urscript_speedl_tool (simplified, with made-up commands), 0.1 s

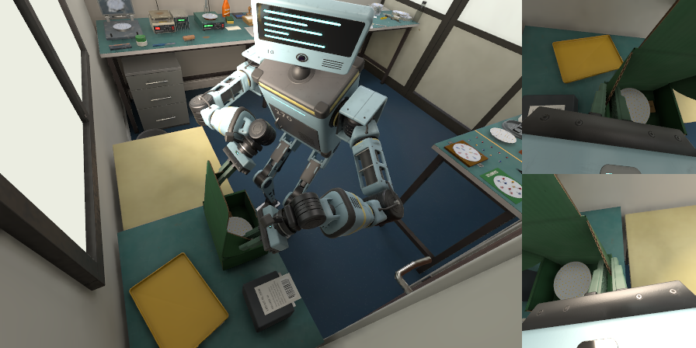R -82 650 535, -64 65 -41, -55 -2 83, 10. L 9 647 303, -74 66 -13, -19 -2 98, 12. Base. Camera 828, 7 75 65, 100 -9 0

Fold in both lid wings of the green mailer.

right: speedl(in_tool([-0.020, -0.067, -0.009, 0.10, 0.01, -0.09]), a=5)
right: rq_move(208)
left: speedl(in_tool([-0.039, 0.047, -0.009, 0.37, -0.19, -0.33]), a=5)
left: rq_move(228)
set_base([0.000, 0.000, 0.00])
